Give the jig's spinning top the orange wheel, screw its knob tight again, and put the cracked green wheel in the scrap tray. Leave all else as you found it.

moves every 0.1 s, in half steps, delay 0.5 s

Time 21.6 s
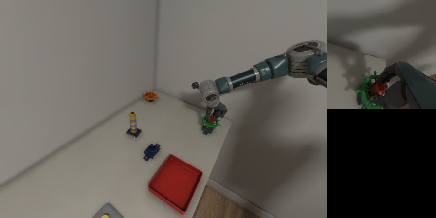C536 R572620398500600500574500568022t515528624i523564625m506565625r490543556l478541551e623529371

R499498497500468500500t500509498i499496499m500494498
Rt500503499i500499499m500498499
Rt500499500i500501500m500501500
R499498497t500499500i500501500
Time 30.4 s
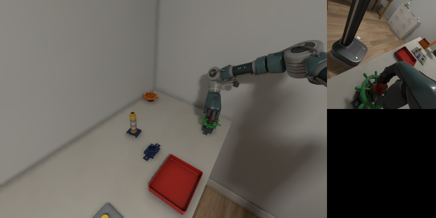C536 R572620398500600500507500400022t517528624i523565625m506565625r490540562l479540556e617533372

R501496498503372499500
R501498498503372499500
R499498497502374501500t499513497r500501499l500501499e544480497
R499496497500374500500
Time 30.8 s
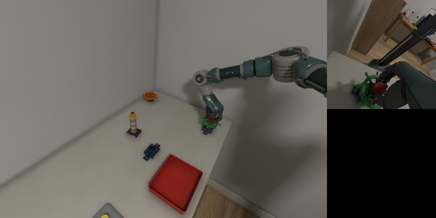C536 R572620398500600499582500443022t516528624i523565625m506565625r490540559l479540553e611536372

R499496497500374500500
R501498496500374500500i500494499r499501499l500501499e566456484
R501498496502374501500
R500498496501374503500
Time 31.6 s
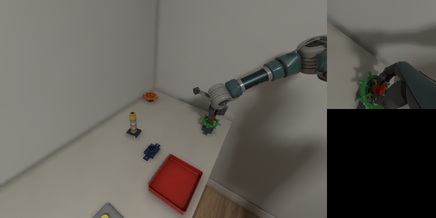C536 R571620398500600500537500593022t516528624i524564625m507565625r490542556l478542551e630524369

Rt500499500i500501500m500501500r500499500
R499498497t500499500i500501500r500499500
R501498498499510502500t500498500i500502500m500502500
R500498500499550502500t500498500i500503500m500502500
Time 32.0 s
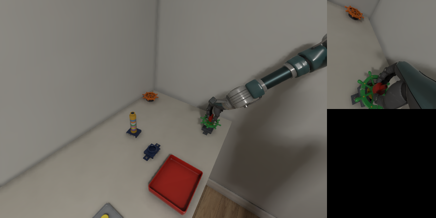C536 R572620397500600500481500598022t516528624i524564625m507565625r490542556l478542551e638516365

R499500502500596500500t500495500i500506500m500506500r500500501l500499501
R498500499498622499500t500491500i500510500m500509500r500499504l501497503
R498500499498628499500r500499507l501498505
R501500498499628497500t499495500i499505500r500499506l500499503
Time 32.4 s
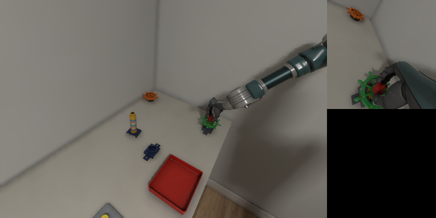C536 R572620397500600500483500599026t516526625i524566625m507567625r490542556l478542551e638517365

R503500497499628497500l500501504
R503500497499628497500r500499503l500500503
R501498498500628500500r500500502l500500503
R501498498500628500500r500500502
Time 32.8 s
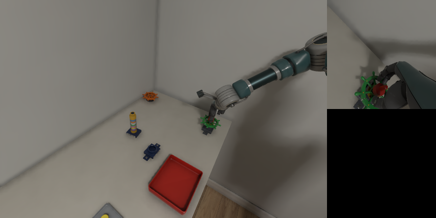C536 R571620398499600500555501583042t516518625i524575625m507576625r490541560l479540554e627526370

R503498497500626500500r500500502
R505500498498626499500l501500501
R503500497498626499500t500503500i500498500m500498500r500500501l501499501
R501498496500626500500t500505500
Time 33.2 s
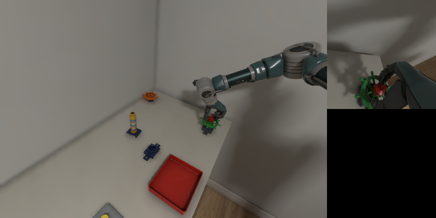C536 R572620398500600500600500508045t515516625i523577625m507577625r490540564l478540558e615534372

R503498497500624500500t500502500
R503498497501624503500t500501500
R503498497501626503500t500505499i500497500m500497499r500500499l500500499e560470495
R503498497499626502500t500502500i500498500m500498500r500501500l500500501
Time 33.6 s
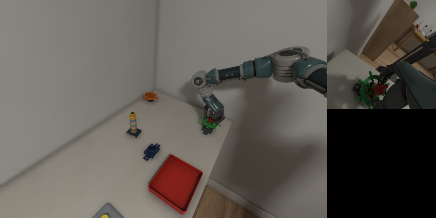C536 R572620398500600500568500427045t515517625i523577625m507577625r490540566l479540559e611537372

R502498494499618502500t500504500i500495500m500495500l500500501
R504498495500576500500t500503500i500496500l500500501
R502498494500530500500t500504500i500495500m500495500
Rt500504500i500495500m500495500
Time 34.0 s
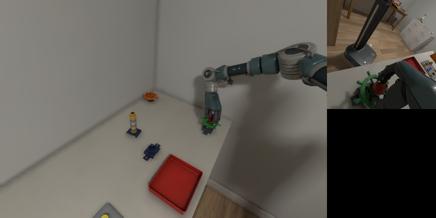C536 R572620398501600501486501401039t515520624i523574625m507575625r490540566l479539559e619531372

Rt500504500i500495500m500495500
Rt500504500i500495500m500495500r500499500
Rt500502500i500499500m500499500
R501500496502492501500t500507498i500498499m500498499r500500498l501500498
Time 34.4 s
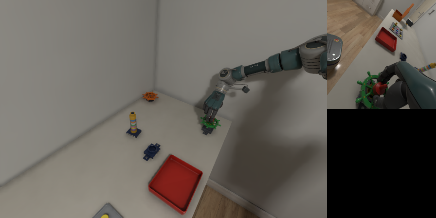C536 R572620398501600500435500424029t515525624i523569625m507569625r490541566l478539560e629525369

R501500498502450501500t501513496i499495498m499495497r500500497l501500497
R501500498500404500500t501515496i499494498m499494497r500500497
R499500497500380500500i499493498m500492497r500500497l501500497
R499498497500374500500r500500497
R501498496501372498500m500493498r500500497l501500497
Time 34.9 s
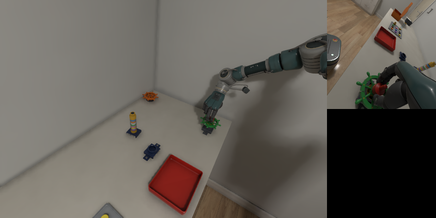C536 R572620397500600500436500423025t515526625i524566626m507566626r490540566l478539560e629525369

R501498498501372498500r500500497
R501496498501374498500r500500497l500500498
R501496498501374498500
R501498498503372499500r500501498l500501498
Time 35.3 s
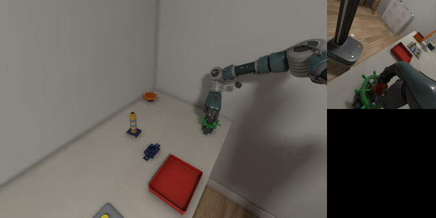C536 R572620398499600500507500400022t516529624i524565625m506566625r490540562l479539556e617533372

R501498498502372501500
R501496498500374500500
R501496498500374500500t499513497r499501499l500501499e541478498
R499496497502374501500
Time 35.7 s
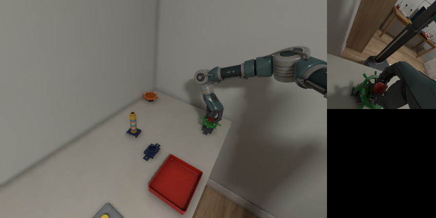C536 R572620398500600500575500434022t516529624i524565625m506566625r491540559l479539554e612537372

R499498497502374501500
R501498496503374499500t499513496r500501499l500501499e568456485
R501498496500374500500
R499498497500374500500
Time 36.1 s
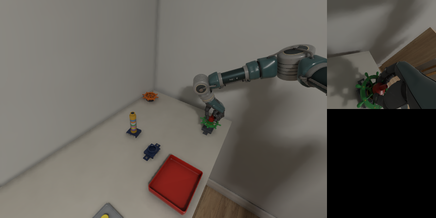C536 R572620398500600500598500519022t516529624i524565625m506566625r491541558l479540552e617533372

R501498496502382501500
R501496496502424501500
R501496496499470502500t499510497i499496499m500495498r500501500
R498498499t500503499i500498499m500498499
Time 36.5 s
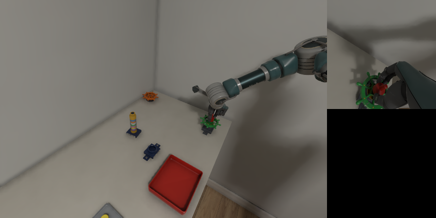C536 R572620397500600500547500588022t516529624i524565625m506566625r490542557l478541551e631524369

Rt500499500i500501500m500501500r500499500
Rt500499500i500501500m500501500r500499500
R501498498500510500500t500498500i500502500m500502500
R500500500500550500500t500498500i500503500m500502500e478530513
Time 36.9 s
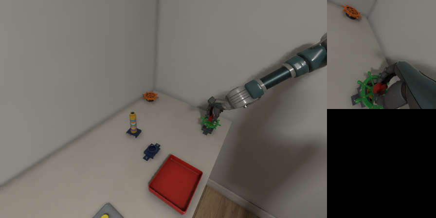C536 R572620397500600500482500598022t515529624i524565625m506566625r490542556l478542551e638516365

R497500501500596500500t500494500i500506500m500506500r500500501l500499501
R498500499500622500500t500491500i500509500m500508500r500498503l500499503
R500500500501628498500m500507500r500499506l500499503
R501500498499628497500r500499504l501499506
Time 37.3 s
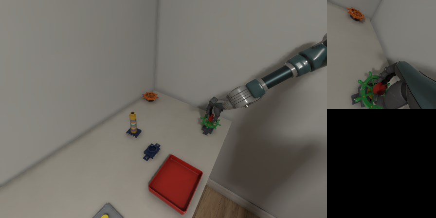C536 R572620397500600499483500599026t515526624i524567625m506568625r490541556l478542551e638516365

R501500498498628499500r500500503l500500504
R501498498498628499500r500500502l500500502
R503498497499628497500r500500502l500500502
R503500497499626497500r500500502
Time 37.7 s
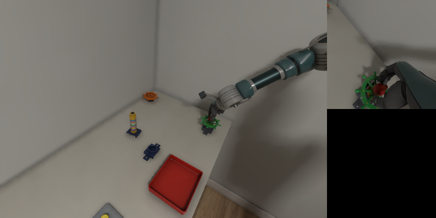C536 R572620398499600500555500583042t515519624i524575625m506575625r490540559l478541553e627526370

R503500497500626500500r500500502
R503498497500626500500r500500502l500500501
R503498497500626500500t500502500i500498500m500498500r500500502l501499501
R503498497500624500500t500504500i500499501r500500501
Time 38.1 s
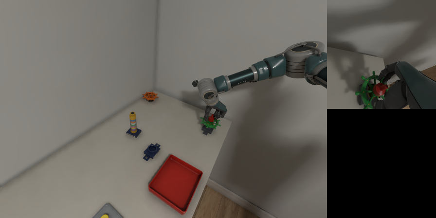C536 R571620398499600500598501519045t515517624i524576625m506577625r490540563l478540557e615534372

R503498497500624500500t500502500
R503498497499626502500
R503498497501626503500t500505499i500497499m500497499r500500499l500500499
R503498497502626501500t500501500i500496499m500498500r499500500l500500501e573466489
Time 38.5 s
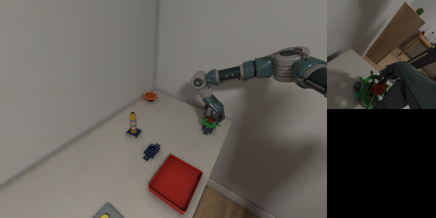C536 R572620397500600500568500427044t515517624i524576625m506576625r490540565l478540559e611537372

R504498495500618500500t500504500i500494500m500496500
R502500494499576502500m500496501r500500501l500500501
R504500495499530502500t500503500i500496500m500496500
Rt500503500i500494500m500495500
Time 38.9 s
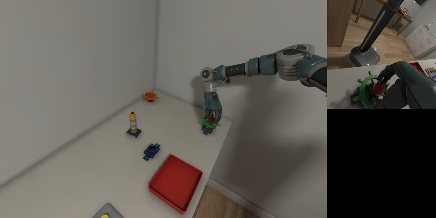C536 R572620398500600500497500400041t515519624i524576626m506575625r490540566l479539559e619531372

Rt500503500m500495500
Rt499503500i500495500m500495500
Rt499504500i500500499m500495500
Rt500502499i500498499m500499499
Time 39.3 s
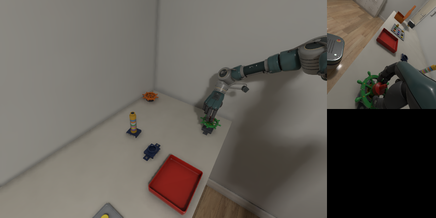C536 R572620398501600500436500423031t515523624i524569626m506570625r490540566l479539560e630526369

R501498498500492500500t501507498i499495499m500497498r500501498l500500498
R501498498502450501500t501511497i499493499m500495497r500500497
R499498497502404501500t501509498i499495499m500495498r500500497l501500497
R499500497501380498500t500509498i499494498r500500497l501501497
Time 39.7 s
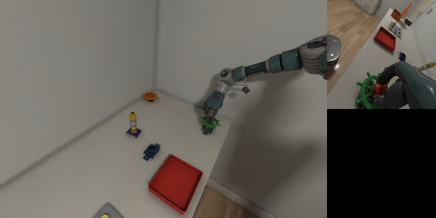C536 R572620397500600500435500424025t515526624i524565626m506565626r490540566l479539560e630526369

R498500499501374498500t500511497m500494498r500500497
R501498498501372498500t500512497i499493498r500500497l500500498
R501498498501372498500t500513497m500494498r500500497l500500498
R501498498501372498500l500500498
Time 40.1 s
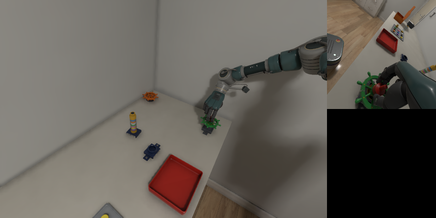C536 R572620397499600500464500407022t516527624i524564625m506565625r490540564l479539558e624529371

R501498498500372500500r500501497l500501498
R501496498502372501500l500501498
R501496498502372501500
R499496497502372501500t499512497r499501499l500501498
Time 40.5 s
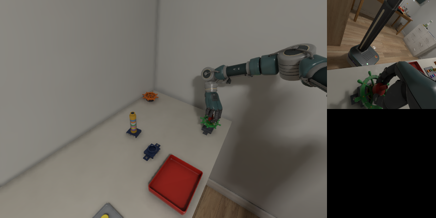C536 R572620398500600500540500408022t516527624i524564625m506565625r490540561l479540555e613536372

R499498497501374498500e539480498
R499498497501374498500
R499498497502374501500r500501499
R501496496502374501500e570454484
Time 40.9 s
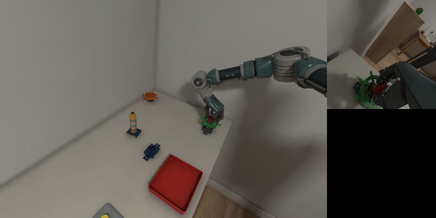C536 R572620398499600500596501474022t516528624i524564625m506565625r491541558l479541552e614535372

R501496496500374500500
R500498496500374500500
R502498494500382500500
R502498494500424500500
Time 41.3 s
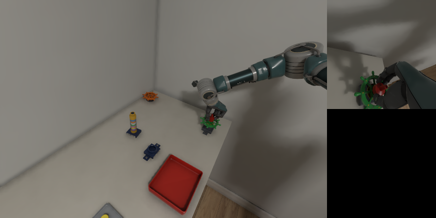C536 R571620398500600500581500559022t516528624i524564625m506565625r490541557l478542551e623529371

R501498498499470502500t500509498i499495499m500495499r500501500e521490491
Rt500503499i500498499m500498499
Rt500499500i500501500m500501500r500499500
Rt500499500i500501500m500501500r500499500
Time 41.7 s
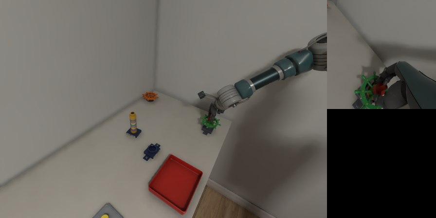C536 R572620397501600500504500600022t516528624i524564625m506565625r490542556l478542551e636518366

R501498498500510500500t500498500i500502500m500502500
R500498500500550500500t500498500i500502500m500502500
R497500501500596500500t500494500i500507500m500506500r500500501l500499501
R498500499500622500500t500492500i500510500m500509500r500498503l501497503
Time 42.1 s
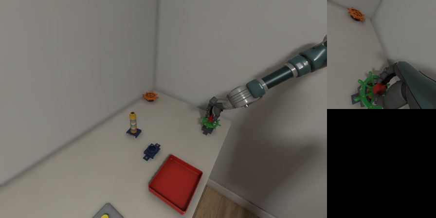C536 R572619397500600499481501598023t516527624i524564625m506565625r490543556l478542551e639516365

R498500499501628498500r500499506l501498505
R501500498501628498500
R501500498498628499500r500500503
R503498499498628499500r500500502l500500502
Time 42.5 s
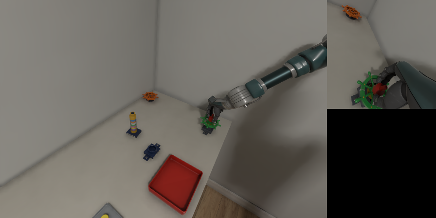C536 R572619397499600499503501600028t515525624i524567625m506568625r490542556l478542551e634520367

R503498499498628499500r500500502
R503500497499628497500r500500502l500500502
R503498497500626500500r500500502l500500502
R503498497500626500500r500500502
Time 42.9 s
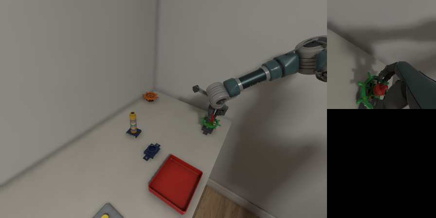C536 R571620398499600500580500561044t515517624i524576625m506576625r490541562l479539556e620531371

R503498497500626500500t500502500i499498500m501498500l500500502
R503500497500626500500t500504500l501500500
R503498497500626500500t500502500l501500501
R503498497499626502500
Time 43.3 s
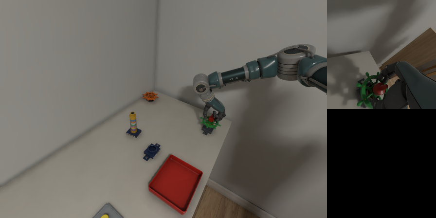C536 R571620398500600500597500474045t515517624i524576625m506577625r490540564l479539558e612536372

R503498497499626502500t500505500i500497500m500497500r500500499l500500499e558472494
R503498497499626502500t499504500i500495500m500495500r500499500l499500500
R502498494499618502500l499500500
R504498495500576500500t500503500i500495500m500495500r500500501l500500501e550474487
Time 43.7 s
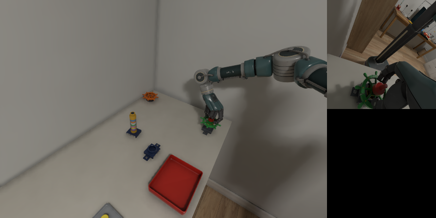C536 R572620398501600501540500409041t516519624i523575625m507575625r490540566l479539559e614535372

Rt500503500i500495500m500495500
Rt500504500m500495500l501500500
Rt500504500i500495500m500495500
Rt500504500i501500500m499500500
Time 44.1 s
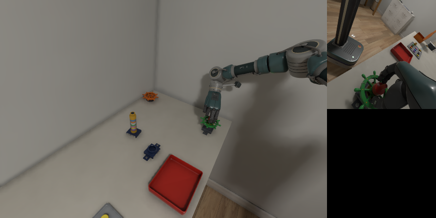C536 R571620398500600500454500411033t515523624i523571625m507571625r490540566l478539559e627527370

Rt500504499i500498499m499498499r500500499
R501500498502492501500t501509498i499496499m500496498r500500497l500500498
R501500498502450501500t501513496i499493498m500493497l501500497
R501498498500404500500r500500497
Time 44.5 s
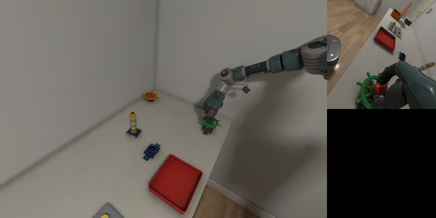C536 R572620397500600500435500424025t515526624i523566625m507566625r490540566l479539560e630526369

R499500497501380498500t501513497i499492498m500492498r500500497l501500497
R499500497501374498500r500500497
R501498498501372498500t500512497r500500497l500500498
R501498498500372500500r500500497l500500498
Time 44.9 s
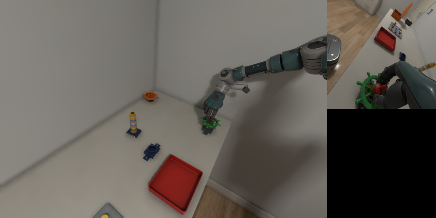C536 R572620398500600500439500421023t515527624i524565625m506566625r490540565l479539559e628527370

R500498500500374500500
R500498500501374498500r499501497l500501498
R500498500503372499500
R499498497502372501500
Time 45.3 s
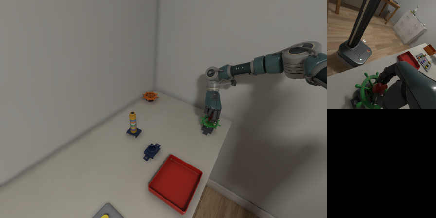C536 R572620397500600500518500402022t516528624i524565625m506565625r491540561l479539555e615535372

R499498497502374501500r500501499l500501499
R499498497500374500500e542478496
R499498497500374500500
R499498497502374501500r500501499l500501499e562464489
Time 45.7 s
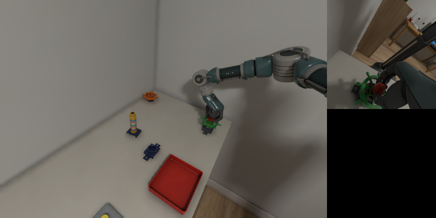C536 R572620398500600500588500453022t516528624i524565625m506565625r490540558l479540553e612536372

R499496497502374501500
R500496496502374501500
R501498496500374500500e573444472
R501498496500382500500
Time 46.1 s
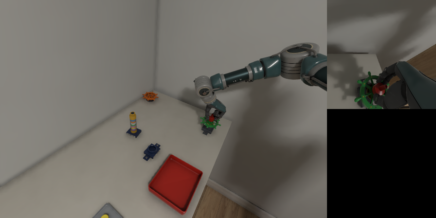C536 R572620398500600499592500540022t516528624i524565625m506565625r490541557l478541552e620531372

R501494496500424500500
R501492496502470501500
R498490499
R498490499
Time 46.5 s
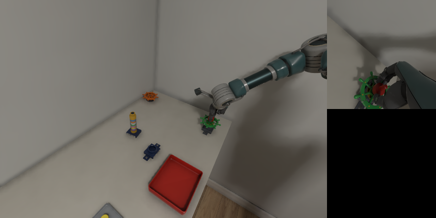C536 R571619397500600500526500597022t515528624i524564625m506565625r490542556l478542551e634521367

hold
hold
Rt500509498i499498499m500494498r499501500
hold
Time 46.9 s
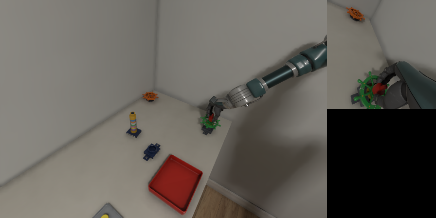C536 R572618397500600500481500598022t515528624i524564625m506565625r490542556l478542551e639516364

Ri500499500
R501496498
R500484500
R497472503
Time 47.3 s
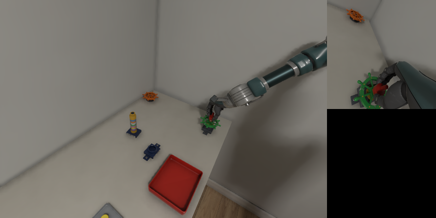C536 R571617397500600500481500598021t515528624i523562625m507565626r490542556l478542551e640515364

R484466515
R470470529
R450484548
R436496562
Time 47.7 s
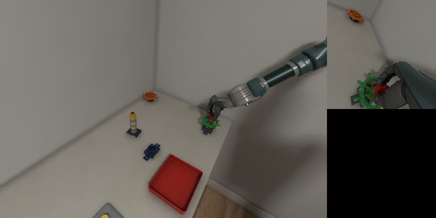C536 R571617397500600500482500598021t515528624i523562625m507565626r489543556l478542551e640515364

R429508570
R432518567
R447542551t500510498m499493497
R464562534t500511497i499498499m499492496
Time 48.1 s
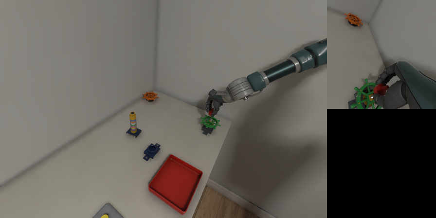C536 R567611402500600500482500598021t515528624i523562625m507565626r489543556l478542551e638515365

R484570515t500513496i499497499m499491496
R496566505
R501556498
R501548496t499508498i500499500m500493497
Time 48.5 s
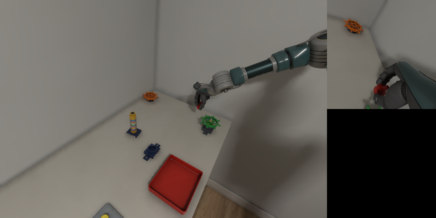C536 R553614416500600500482500598021t515528624i523562625m507565626r489543556l478542551e626524370

R501534496
R503524497
R503512499500500500500t499508498
hold
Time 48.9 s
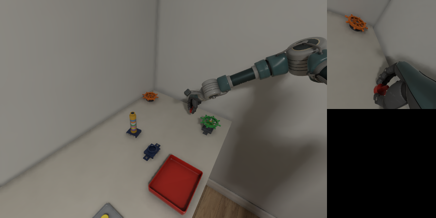C536 R550628419500600500482500598020t515529624i523562625m506565625r489543556l478542551e618531372

hold
hold
hold
hold
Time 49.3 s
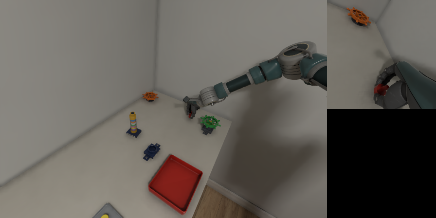C536 R550635419500600500482500598021t515528624i523562625m506565625r489543556l478542551e616534372

R501496498
hold
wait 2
R501500496
R501504496
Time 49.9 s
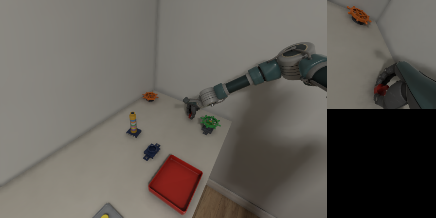C536 R550635419500600500482500598021t515528624i523562625m506565625r489543556l478542551e616534372

R503508497
R503508499
R501508498
R501508498
R501508496
R503508497
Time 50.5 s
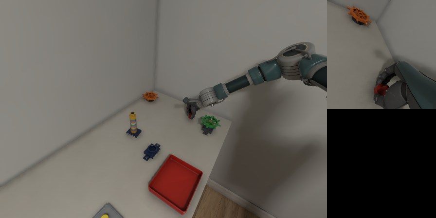C536 R550635419500600500481500598021t515528624i523562625m506565625r489543556l478542551e615534372

R501498498t499504499m500497499
Rt500500501i500501500m500500501
Rt500499500m500501500
Rt500499500i500502500m500502500
